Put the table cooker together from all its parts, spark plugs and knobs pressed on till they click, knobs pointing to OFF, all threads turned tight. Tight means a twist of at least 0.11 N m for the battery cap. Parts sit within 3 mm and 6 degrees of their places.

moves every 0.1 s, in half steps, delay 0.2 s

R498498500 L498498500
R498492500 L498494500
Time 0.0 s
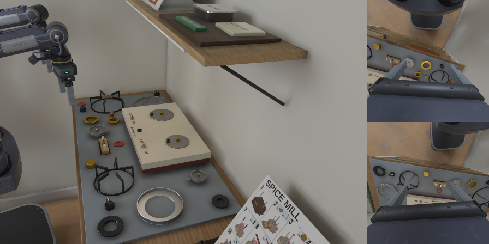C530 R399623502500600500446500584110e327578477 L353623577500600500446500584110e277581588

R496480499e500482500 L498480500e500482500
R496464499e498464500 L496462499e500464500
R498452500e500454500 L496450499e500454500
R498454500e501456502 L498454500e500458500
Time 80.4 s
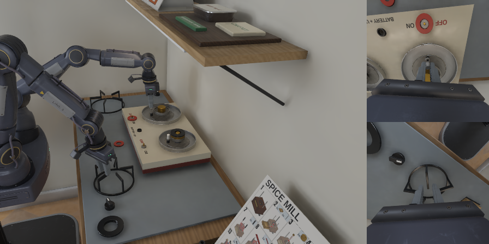C530 R435685473508599513417500557023e376570462 L468673590505600501484500599010e387608580

R498510500 L498504500
R498508500 L496504500500502498500
R498510498 L496504500
R498510500 L498502500
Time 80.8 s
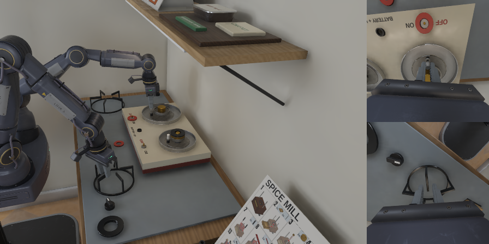C530 R435688474508599513418500557023e378571464 L468675590505600501484500599010e388608580

R500508500500500500477 L498506500
R500504500 L498508500
R498500500 L498508500
L496510500
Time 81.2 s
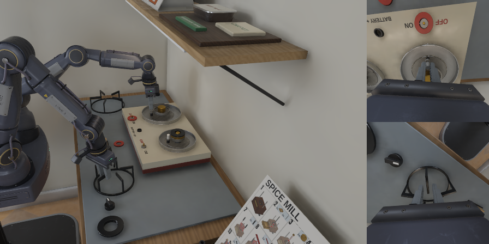C530 R435690473508599513417500556023e380571465 L468676590506600501485500599010e387608580

L496514500
L496516500
L496520500
L496524500
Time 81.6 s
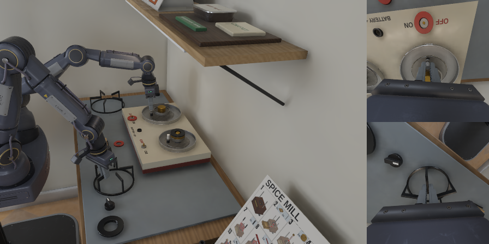C530 R435690473508599513417500556005e380571465 L468676590507600501485500599010e387608580

L496524500
L494526500
L494530500
L494534500500500504500
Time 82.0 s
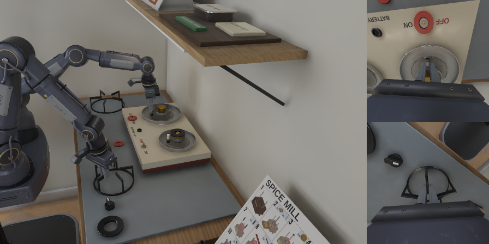C530 R435690473508599513417500556005e380572465 L468677590507600501484500599010e387608580

L494536500
L494538500
L494538500
L494538500
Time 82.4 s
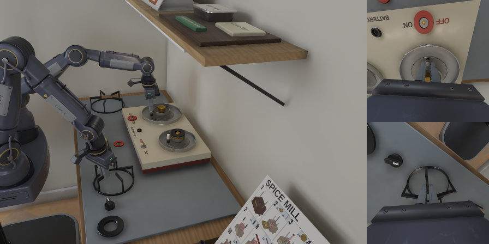C530 R435690473508599513417500556005e380572465 L468678590507600501484500599010e387608580

hold
hold
hold
hold
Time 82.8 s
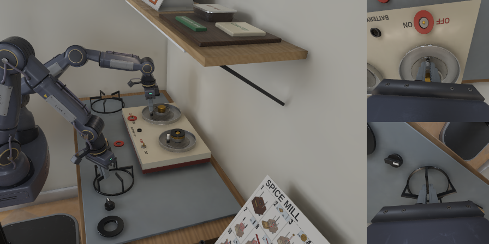C530 R435690473508599513417500556005e380572465 L468678590507600501484500599010e387608580

hold
hold
hold
hold
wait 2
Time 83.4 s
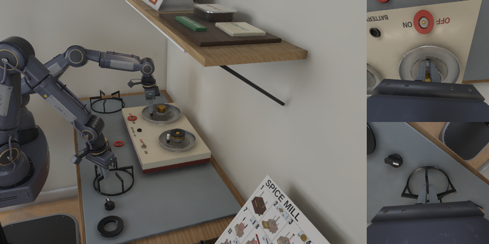C530 R435690473508599513417500556005e380572465 L468679590507600501484500599010e387608580

R500490500 L492526500
R500480500 L492522500
R500462502 L492514500
R498444504 L492508500500500504513
R498426504 L492502500
